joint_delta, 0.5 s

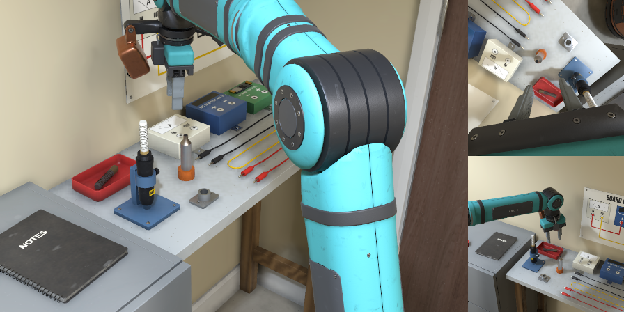R joints 44 17 78 1 79 -82, 632 -546 205, 8 -5 -100, -62 78 -9, 46. Camera 83 458 723, 33 -80 -50, -92 -40 3

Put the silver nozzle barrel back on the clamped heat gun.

R517548506488496225500
